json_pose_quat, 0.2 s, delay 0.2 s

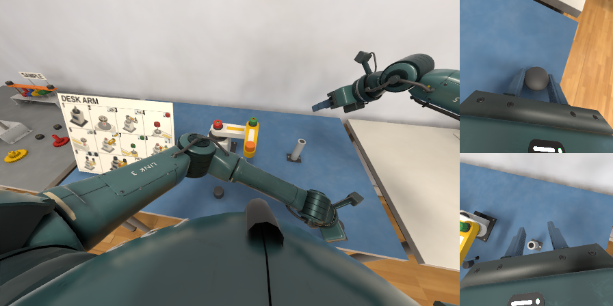R 612 -226 240, 56 34 -75, 52 -86 0, 45. L 297 -291 21, 11 -64 -76, -98 -17 0, 43. Base. Head 9 49. Camera 106 12 532, 64 10 -76, 16 -99 0
{"right": {"position": [0.612, -0.226, 0.240], "rotation": [0.096, -0.902, -0.251, -0.337], "gripper": 0.045}, "left": {"position": [0.297, -0.291, 0.021], "rotation": [0.225, 0.719, -0.602, 0.265], "gripper": 0.043}, "base": [0.000, 0.000, 0.000], "head": [0.160, 0.860]}

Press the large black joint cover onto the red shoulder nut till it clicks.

{"left": {"position": [0.298, -0.291, 0.080], "rotation": [0.219, 0.733, -0.584, 0.271], "gripper": 0.033}}
